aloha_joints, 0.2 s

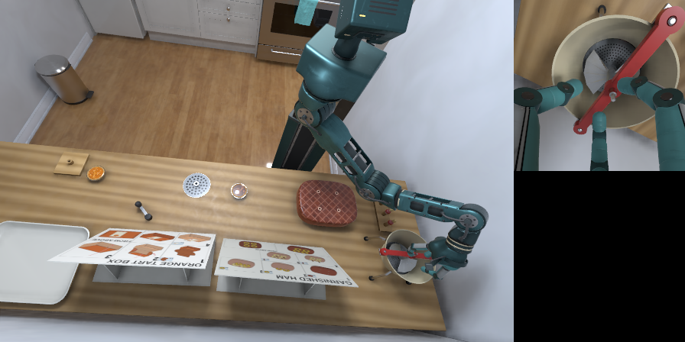R joints -83 60 70 -31 -97 -140, 211 588 199, 1 7 -100, -85 -52 -5, 47, tips 0 -31 153, 29 17 155, -28 16 154. Torso joints 674. Base. Camera 663 97 980, -44 -18 -88, -56 82 11
[-1.447, 1.043, 1.219, -0.534, -1.685, -2.451, 0.32, 0.000, -0.031, 0.153, 0.029, 0.017, 0.155, -0.028, 0.016, 0.154, 0.674, 0.000, 0.000, 0.000]

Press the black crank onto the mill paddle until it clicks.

[-1.438, 0.944, 1.478, -0.534, -1.665, -2.453, 0.31, 0.000, -0.031, 0.153, 0.028, 0.016, 0.153, -0.028, 0.016, 0.153, 0.675, 0.000, 0.000, 0.001]
